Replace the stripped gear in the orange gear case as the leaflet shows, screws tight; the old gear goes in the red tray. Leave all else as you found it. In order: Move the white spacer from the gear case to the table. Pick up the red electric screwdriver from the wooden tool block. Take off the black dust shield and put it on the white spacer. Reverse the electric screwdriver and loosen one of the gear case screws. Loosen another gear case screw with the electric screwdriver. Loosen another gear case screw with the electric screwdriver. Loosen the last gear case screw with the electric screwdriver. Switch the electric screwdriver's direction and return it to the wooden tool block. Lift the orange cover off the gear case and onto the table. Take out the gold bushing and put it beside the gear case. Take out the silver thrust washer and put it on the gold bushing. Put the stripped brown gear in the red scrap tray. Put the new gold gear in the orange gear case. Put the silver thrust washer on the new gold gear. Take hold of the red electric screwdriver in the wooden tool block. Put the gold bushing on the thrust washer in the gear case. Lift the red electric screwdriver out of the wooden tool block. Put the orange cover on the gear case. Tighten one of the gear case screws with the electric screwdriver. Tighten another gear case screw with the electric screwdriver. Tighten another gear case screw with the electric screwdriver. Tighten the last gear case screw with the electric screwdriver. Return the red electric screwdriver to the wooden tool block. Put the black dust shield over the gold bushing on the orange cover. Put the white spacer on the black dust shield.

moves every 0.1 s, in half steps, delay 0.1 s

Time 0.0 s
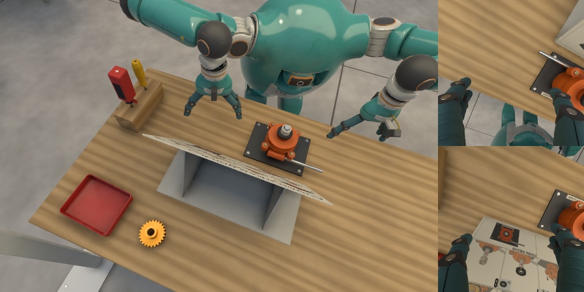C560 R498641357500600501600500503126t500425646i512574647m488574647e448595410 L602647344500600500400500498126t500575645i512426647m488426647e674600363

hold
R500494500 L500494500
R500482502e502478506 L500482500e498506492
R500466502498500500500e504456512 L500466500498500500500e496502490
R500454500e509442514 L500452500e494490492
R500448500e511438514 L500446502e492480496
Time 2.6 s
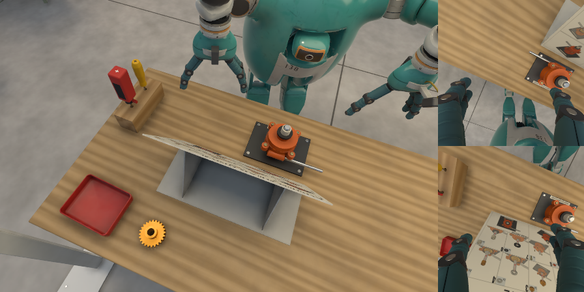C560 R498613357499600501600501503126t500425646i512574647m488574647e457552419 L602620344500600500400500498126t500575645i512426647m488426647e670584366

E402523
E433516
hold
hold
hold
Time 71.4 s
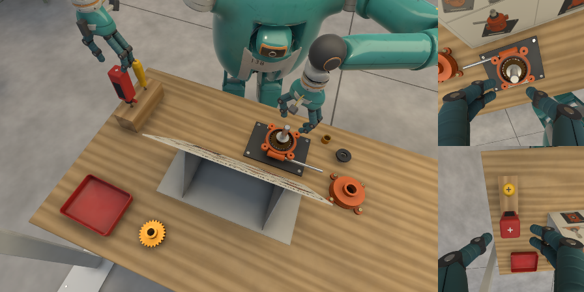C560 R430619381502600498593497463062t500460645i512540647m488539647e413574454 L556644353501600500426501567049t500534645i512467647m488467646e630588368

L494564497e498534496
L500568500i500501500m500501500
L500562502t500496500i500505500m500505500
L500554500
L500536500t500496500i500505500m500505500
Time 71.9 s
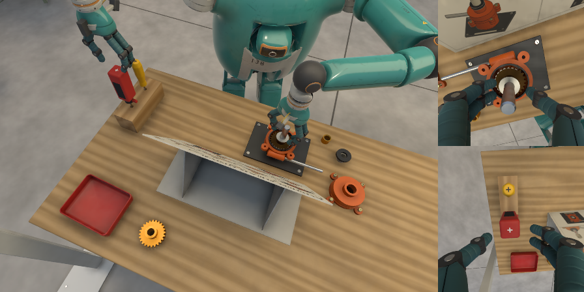C560 R430619381502600498593497463062t500460645i512540647m488539647e413574454 L552661353501600501426500567046t500532645i512469647m488469647e626597366

L500516500t500496500i500505500m500505500
Lt500496500i500505500m500505500
Lt500496500i500505500m500499500
Lt500496500i500505500m500499500
Lt500496501i500500499
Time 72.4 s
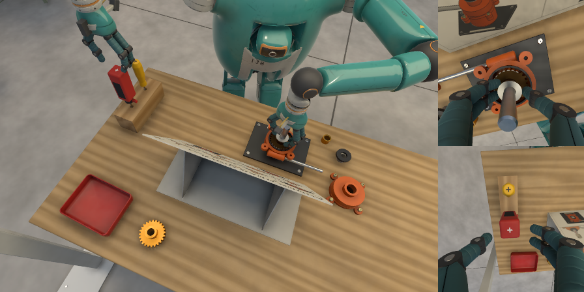C560 R430619381502600498593497463062t500460645i512540647m488539647e413574454 L552664352501600500426500567035t500526645i512475647m488473647e626599366

Lt500496501i500499500
Lt500498499i500504499m500503499
Lt500495497i500509498m500506498
L502480500t500494497i500510498m500507498
L500448500m500507499
L500428502i500507498m500505499
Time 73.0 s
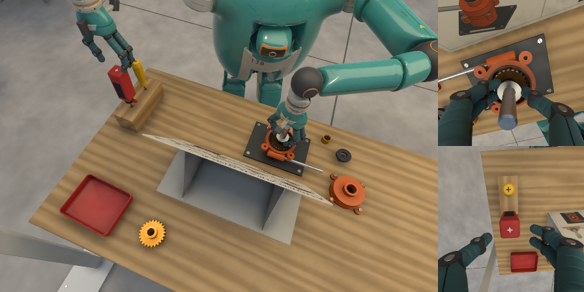C560 R430619381502600498593497463062t500460645i512540647m488539647e413574454 L552664352501600500426500567032t500524645i512476647m488473646e626599366

L500426502t500493498
L506432503m500505499
L517440504
L541466507
L572496513
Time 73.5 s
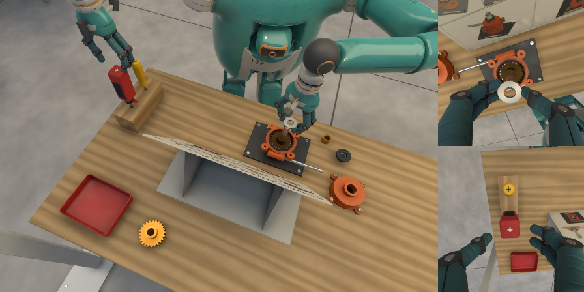C560 R430619381502600498593497463062t500460645i512540647m488539647e413574454 L554644353501600500426500567032t500524645i512477646m488474646e628589367

L589526515500502500500
L589542515
L585554515500500500500e580520542
L580560514e572518545
L578562514
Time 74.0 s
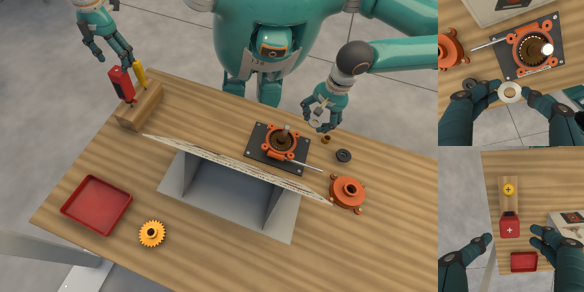C560 R430619381502600498593497463062t500460645i512540647m488539647e413574454 L574649356500600500426500568032t500524645i512477646m488474646e649592376

L576562514
L564562512
L545560506
L527556503
L510550501
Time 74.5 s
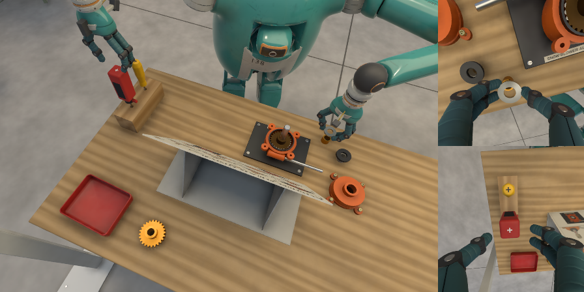C560 R430619381502600498593497463062t500460645i512540647m488539647e413574454 L594668360500600500426500568032t500524645i512477646m488474646e664598388

L502536500t500497500i500503500m500502500
L500518500t500501500i500499500m500499500
Lt500502500i500498500m500498500
Lt500503500i500497500m500497500
L500500500t500503500i500496500m500496500
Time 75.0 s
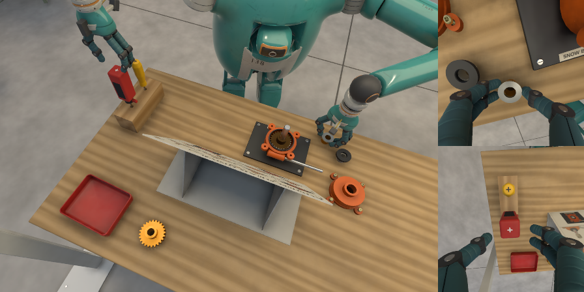C560 R430619381502600498593497463062t500460645i512540647m488539647e413574454 L596676360500600500426500568034t500526645i512476647m488473646e664603388

Lt500506500i500493500m500494500
Lt500506500m500496500
hold
R506500497t500505500i500495500m500495500 L500496500i500498500
R529502492 L500478500
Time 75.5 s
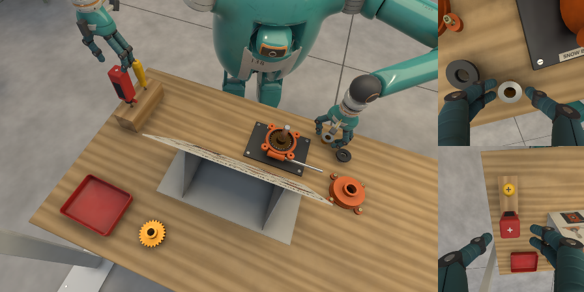C560 R430619381502600498593497463062t500460645i512540647m488539647e413574454 L596676360500600500426500568048t500533645i512468647m488467646e664603388

R557504487t500505500i500495500m500495500 L506462501t500501500
R582506481t500505500i500495500m500495500 L524458501
R598508479502500500500t500505500i500495500m500495500 L540464499
R604512479t500503500i500497500m500498500 L542480499
R602516477t500506499i500494499m500495499 L532494500
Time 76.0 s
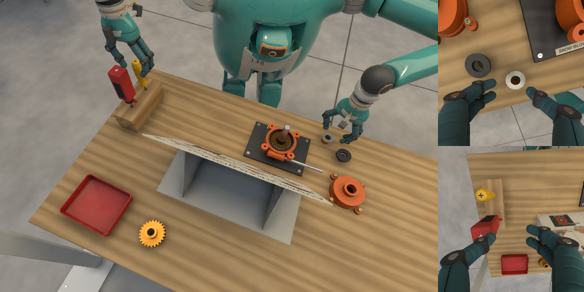C560 R444620377502600498593498463050t500466645i512534647m488533647e412573443 L599668360500600499426500568049t500534645i512468647m488467646e668597392

R602518477t500502500i500497500m500498500 L516498500
R602520477t500506499i500495499m500495499 L506500499
R600520477502500500500t500498501i500501500m500501500
R600520477e536506387
R602520477 Le500492500
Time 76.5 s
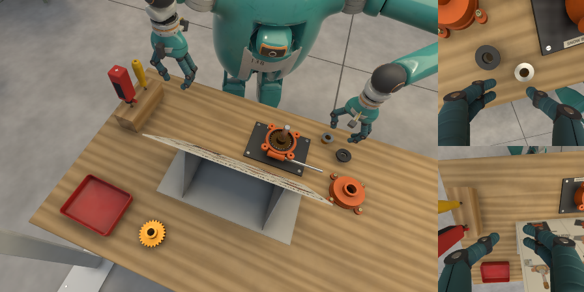C560 R475625371501600499593499463038t500472645i512528646m488528646e414575415 L605667360500600500426500568049t500534645i512468647m488467646e670596396

R602518477
R602520477
R600522477
R600520477502500500500
R602520477
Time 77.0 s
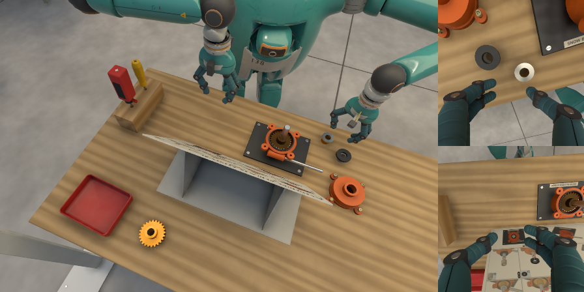C560 R503631364501600499593499463043t500469646i512530646m488530646e431577386 L605667360500600500426500568049t500534645i512468647m488467646e670595396

R602518477
R600518479e595506440
R600520477e596504449
R600520477500498500500e597510455
R598518477e596508466
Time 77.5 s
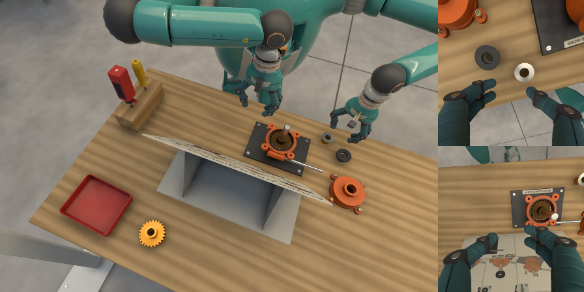C560 R531636358500600500593500463043t500469646i512530646m488530646e457580366 L605667360500600500426500568049t500534645i512468647m488467646e670595395

R590520480
R573512485
R547512490
R523504493
hold
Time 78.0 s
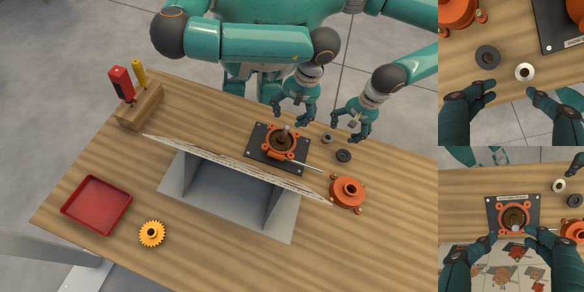C560 R552640354499600500593501463043t500469646i512530646m488530646e478582360 L605667360500600500426500568049t500534645i512468647m488467646e670595396

hold
hold
hold
R498524500500502500500
R498550498
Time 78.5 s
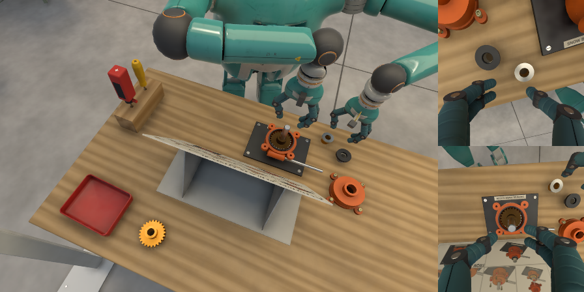C560 R553641353500600500593500463043t500469646i512530646m488530646e479582360 L605667360500600500426500568049t500534645i512468647m488467646e670595396

R498564500
R500564500
R500564500
R500564500t500505499i500496500m500497500e501530496
R500556500i500495500m500496500e502526498
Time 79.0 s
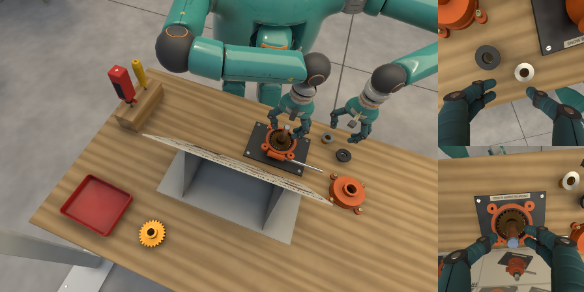C560 R553657353500600500593500462044t500469646i512530646m488530646e479591358 L605667360500600500426500568049t500534645i512468647m488467646e670595396

R500546500t500505500m500496500e502522498
R500526500t500504500i500495500m500496500
Rt500504500i500495500m500496500
Rt500505500i500495500m500496500
Rt500504500i500495500m500496500
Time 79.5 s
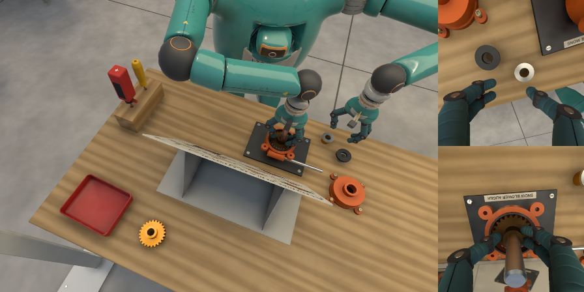C560 R553667353500600500593500463032t500475645i512524646m488525646e479596358 L605667360500600500426500568049t500534645i512468647m488467646e670595396

Rt500504500i500501500m500496500
Rt500501500i500499500m500501500
Rt500511496i500490497m500492498
Rt500521490i500481493m500483494
R500494498t500521491
R500466498t500521491i500482494m500482494
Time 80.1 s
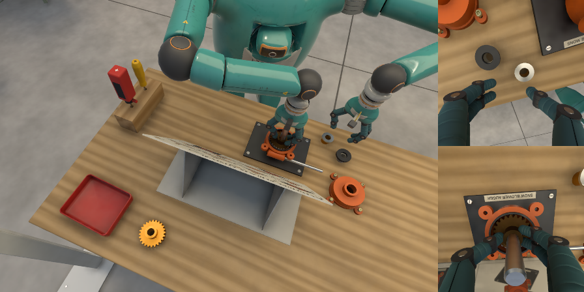C560 R553667353500600500593500463023t500481645i512520646m488522646e479596358 L605667360500600500426500568049t500534645i512468647m488467646e670595396

R500436498t500522490i500481493m500481493
R500420500t500525488i500479492m500478492
R500418500t500528486i500477490m500476491
R500420500i500477490m500476490
R498420498
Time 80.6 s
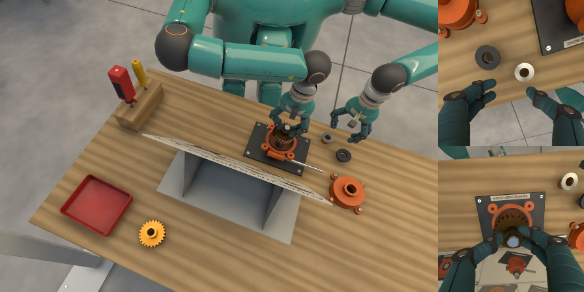C560 R553651353500600500593500463021t500481644i512519646m488522646e479588359 L605667360500600500426500568049t500534645i512468647m488467646e670595396

R486428498e487458510
R470442500e471466512
R439458500e443480515
R415468497e418486522
R401472494e409490530
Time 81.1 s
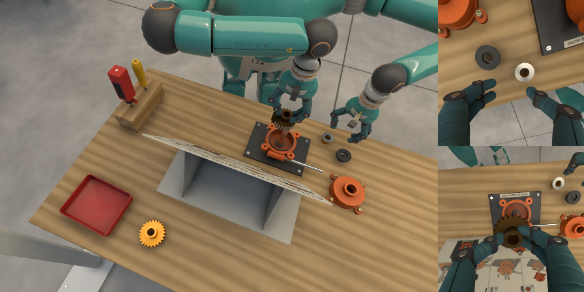C560 R546635352500600500593500463021t500482644i512519646m488522646e472579362 L605667360500600500426500568049t500534645i512468647m488467646e670595396

R399472495e408488538
R401472496e413488543
R401472496e419492547
R401472496e422492552
R403470496
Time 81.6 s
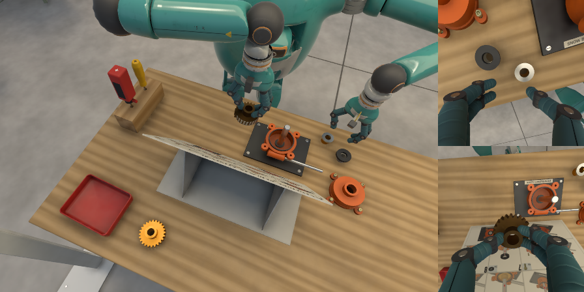C560 R518628351500600500593500462021t500482644i512519646m488522646e447577372 L605667360500600500426500568049t500534645i512468647m488467646e670595396

R401472494
R399472495
R399470497
R401470496
R403472496
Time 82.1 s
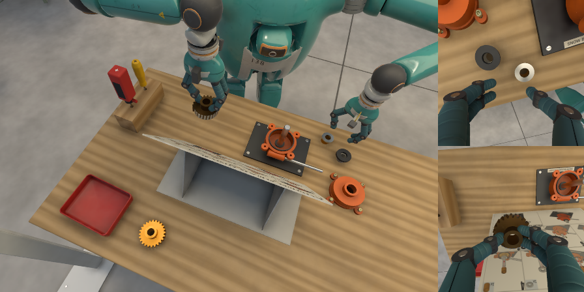C560 R491620350500600500593500463021t500482644i512519646m488522646e428576389 L605667360500600500426500568049t500534645i512468647m488467646e670595396

R401476494
R399482495
R399490495
R401504496
R403520496
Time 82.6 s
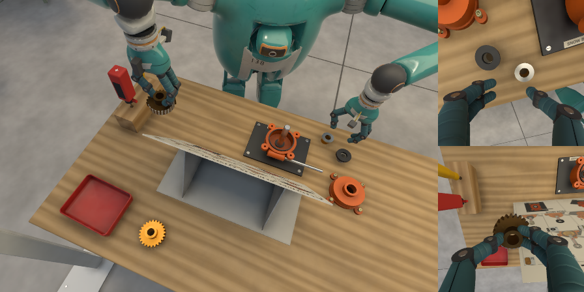C560 R463615349500600501593500462021t500482644i512519646m488522646e418576405 L605667360500600500426500568049t500534645i512468647m488467646e670595396

R407538496
R413550495
R417558496498500502500
R417560496
R419560496
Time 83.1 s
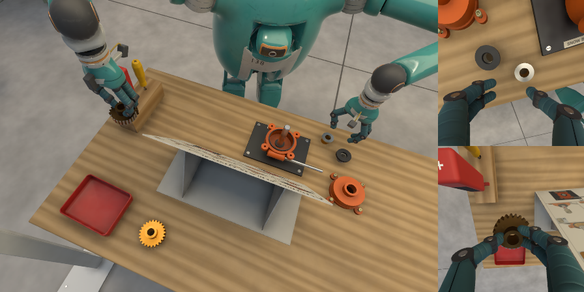C560 R440625348500600501593500462021t500482644i512519646m488522646e413577417 L605667360500600500426500568049t500534645i512468647m488467646e670595396

R419558496
R421558496
R425554497
R441540499m500475489
R460528499
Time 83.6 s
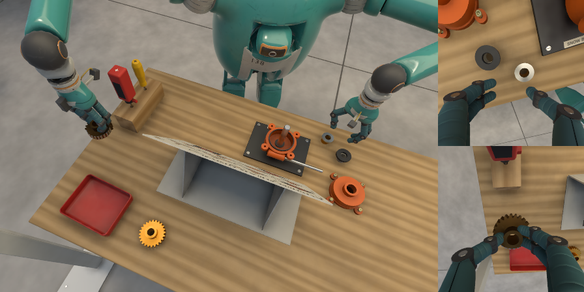C560 R416644347500600501593500463021t500482644i512519646m488522646e412579421 L605667360500600500426500568049t500534645i512468647m488467646e670595396

R480512499
hold
hold
hold
hold
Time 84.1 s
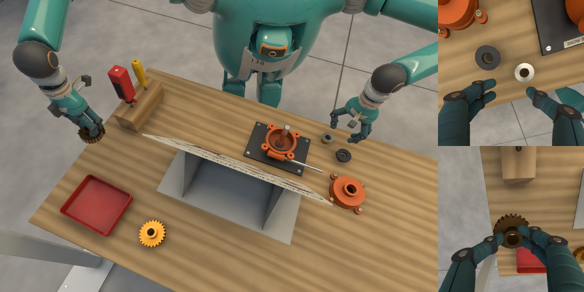C560 R410648346500600501593500463021t500482644i512518646m488521646e411580420 L605667360500600500426500568049t500534645i512468647m488467646e670595396

hold
R502496500
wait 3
B502498505
B507493518
B513486536
B519481551
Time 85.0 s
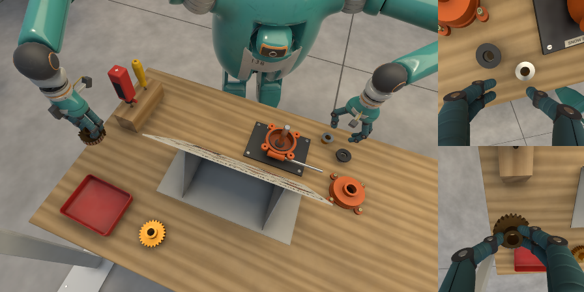C560 R412647343500600500594500465021t500482644i512518646m488521646e411580416 L606667360500600500425500566049t500534645i512468647m488467646e670595397

B522478559
B522479557
B518482547
B512488532
B504495514
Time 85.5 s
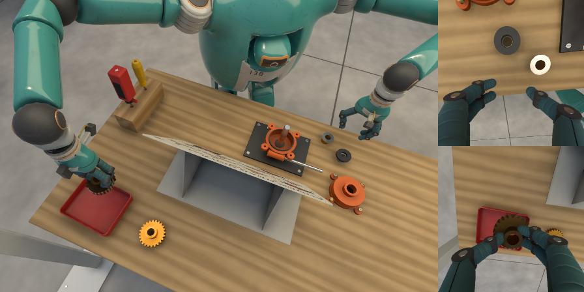C560 R427648305500600501599500484021t500482644i512518646m488521646e412580378 L614667361500600500413500550049t500534645i512468647m488467646e670595411

hold
hold
hold
hold
hold
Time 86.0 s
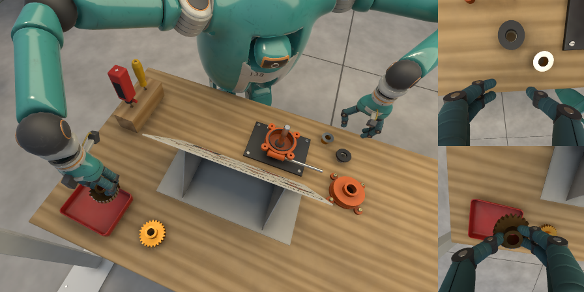C560 R430648303500600500599500486021t500482644i512518646m488521646e413580374 L615667363500600500412500548049t500534645i512468647m488467646e670595413

hold
hold
R482510500
R462524495
R446534496
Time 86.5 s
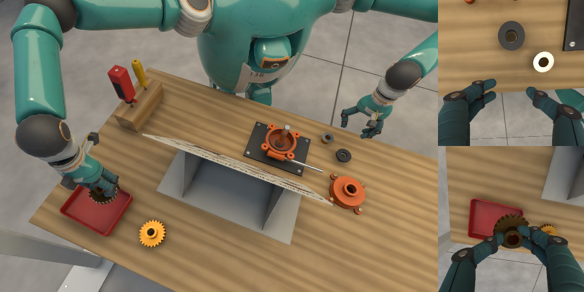C560 R428649302500600500599500486021t500482644i512518646m488521646e413580374 L615667362500600500412500548049t500534645i512468647m488467646e670595413

R442538495498500500500
R452530496
R466520496
R482510498
hold
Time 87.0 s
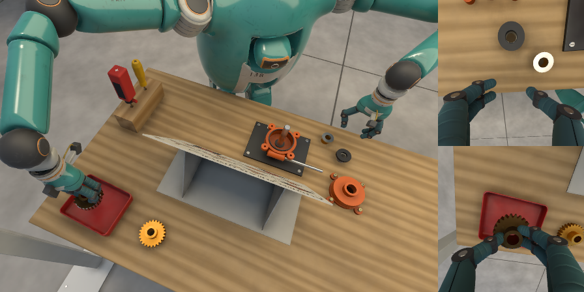C560 R415658301500600500599500486021t500482644i512518646m488521646e413582374 L615667362500600500412500548049t500534645i512468647m488467646e670595413

hold
hold
hold
hold
Re502494500
hold
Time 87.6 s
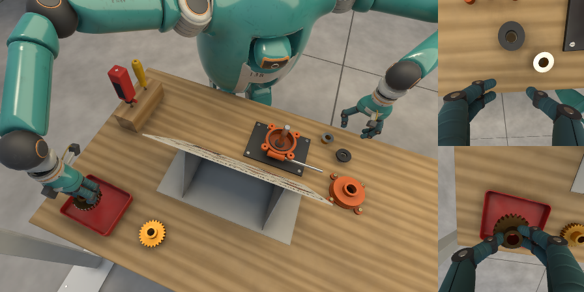C560 R415659301500600500599500486021t500482644i512518646m488521646e413582374 L615667362500600500412500548049t500534645i512468647m488467646e670595413

Re504490498
hold
hold
Re504494497
hold
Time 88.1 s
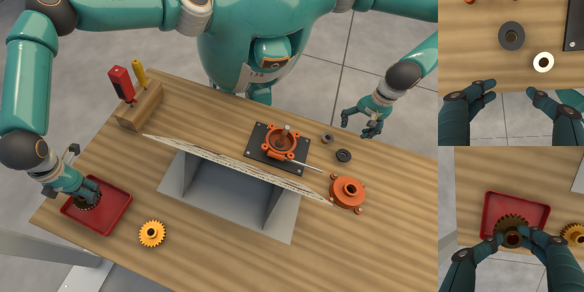C560 R415659301500600500599500486021t500482644i512518646m488521646e413580373 L615667362500600500412500548049t500534645i512468647m488467646e670595413

Re504492498
R500498502
Re506488497
hold
R502496498e506488497
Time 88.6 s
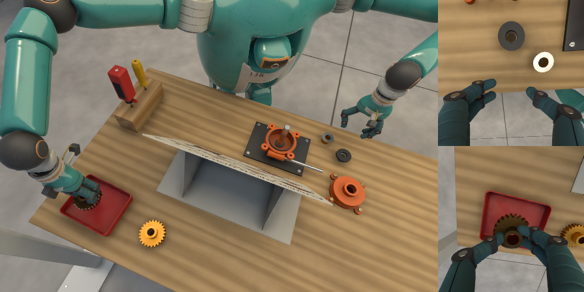C560 R415659301500600500599500486021t500482644i512518646m488521646e414578372 L615667362500600500412500548049t500534645i512468647m488467646e670595413

Rt500527487m500474489e506490497
hold
hold
hold
hold
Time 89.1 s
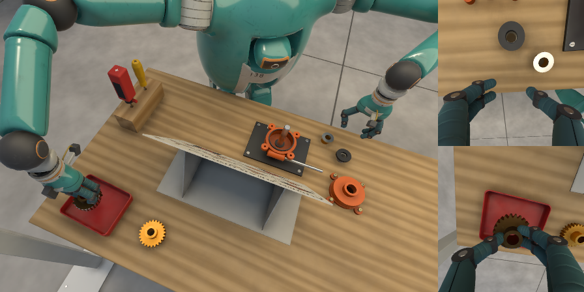C560 R415659301500600500599500486021t500482644i512518646m488521646e415576372 L615667362500600500412500548049t500534645i512468647m488467646e670595413

hold
R502514500500498500500
R504534498
R504544500
R502544500
R500538500e504512486
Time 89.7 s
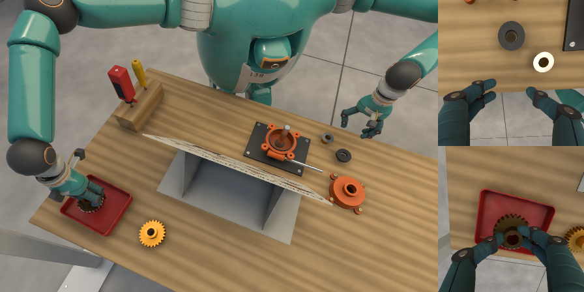C560 R415665301500600500599500487021t500482644i512518646m488521646e417577369 L615667362500600500412500548049t500534645i512468647m488467646e670595413

R500530500e499516492
R500516500
hold
hold
hold
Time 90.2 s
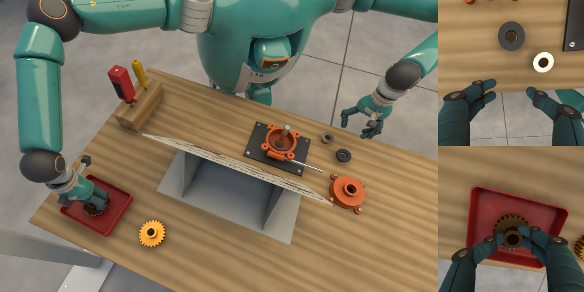C560 R415673300500600500599500487021t500482644i512518646m488521646e417580367 L615667362500600500412500548049t500534645i512468647m488467646e670595413

hold
R500500502
R500504502
R500506502
R500506500
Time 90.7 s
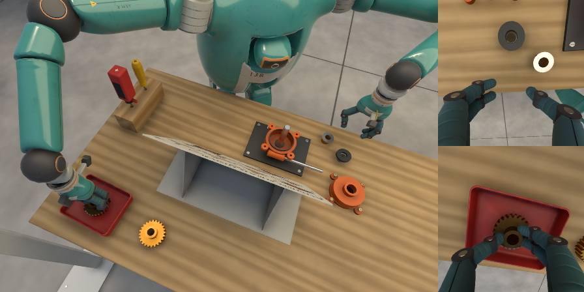C560 R415674301500600500599500487021t500482644i512518646m488521646e417580367 L615667362500600500412500548049t500534645i512468647m488467646e670595413

R500506500
R500496500
R500496500
R500498500
hold
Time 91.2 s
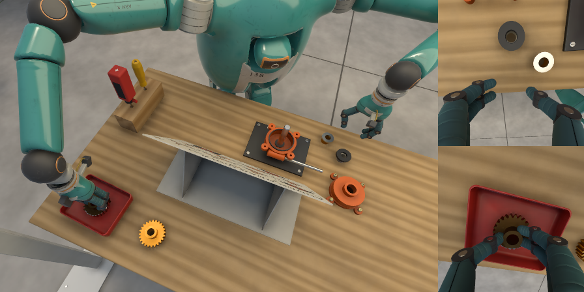C560 R415674301500600500599500487021t500481645i512518646m488521646e417580367 L615667362500600500412500548049t500534645i512468647m488467646e670595413

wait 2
R500498500500502500500t500522490i500483493m500479491
R500500500500504500500t500509497i500493498m500492497
Rt500499500i500501500m500501500
Rt500498500i500502500m500502500
Rt500497500i500503500m500503500
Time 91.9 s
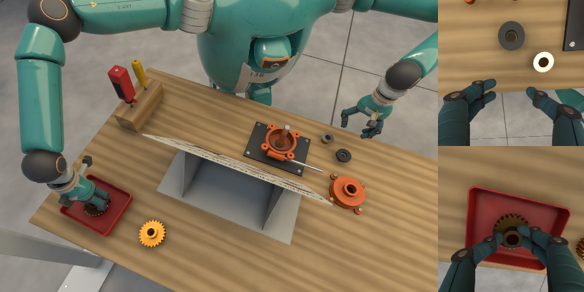C560 R415674301500600500599500485023t500480645i512519646m488522646e417580367 L615667362500600500412500548049t500534645i512468647m488467646e670595413

R500496500t500497500i500504500m500503500
R502474500500498500500t500491500i500510500m500508500
R508454497m500506500
R532450486500498500500i500506500m500503500
R555462474
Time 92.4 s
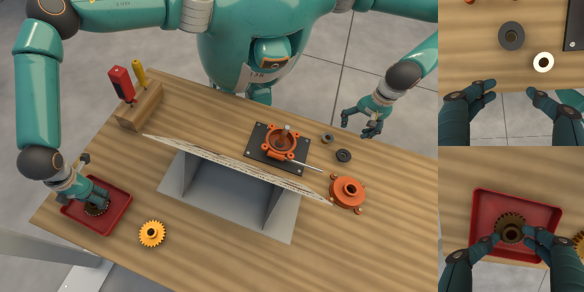C560 R416669300500600500599500486040t500472645i512528646m488529646e416579369 L615667362500600500412500548049t500534645i512468647m488467646e670595413

R579476463
R590488458
R594494457
R592494459
R590494458
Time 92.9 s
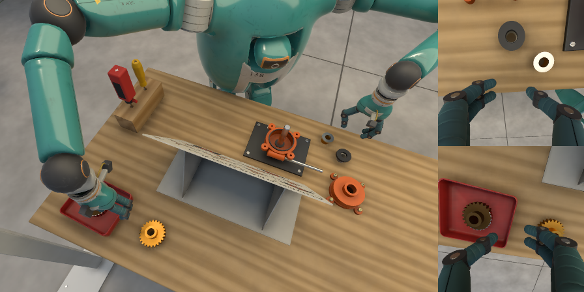C560 R437663291500600500599500487043t500469645i512530646m488530646e424577360 L615667362500600500412500548049t500534645i512468647m488467646e670595413

R583494462
R568494468
R547496479
R524498489
hold
